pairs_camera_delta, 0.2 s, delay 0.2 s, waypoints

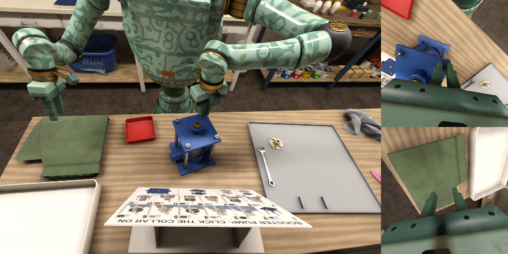R -451 -46 595, -15 82 56, 14 57 -81, 38. L 49 -52 620, -8 58 81, 88 -34 33, 12. Base. Camera 660, 8 -59 -81

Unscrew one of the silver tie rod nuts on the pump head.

R: position x=+0 y=+0 z=-1 rotation rx=+0.1 ry=-0.1 rz=-0.2 | L: position x=-1 y=+0 z=+0 rotation rx=+0.0 ry=+0.0 rz=+0.0 grip=+7 | base forward=+0 left=-1 turn_left=+0.0
